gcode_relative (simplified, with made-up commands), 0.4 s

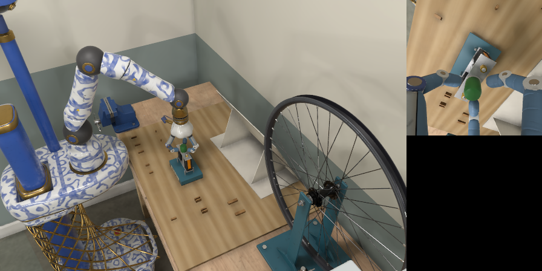R 430 -174 145, -1 0 -100, 100 -1 -1, 43, tips 0 -30 133, 25 15 132, -26 14 132. Base. Camera 87 -1176 1140, 30 69 -66, 90 -43 -4

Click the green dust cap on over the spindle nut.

G91 G1 X0.0 Y1.0 Z11.8 A0.0 B0.0 C0.0 S45.9
